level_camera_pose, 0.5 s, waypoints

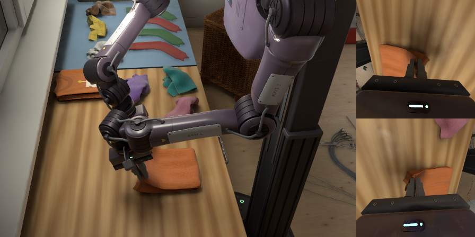R -99 877 920, 30 95 4, 94 -30 13, 3. L -81 877 774, 30 95 5, -94 31 -13, 7. Base. Camera 1717, 2 65 76, 100 -3 0
R475719480530595504594470513003 L480719443530595505406531487007 B500500500

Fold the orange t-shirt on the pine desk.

R485708481518598502597482513000 L489708445518598503403518486008
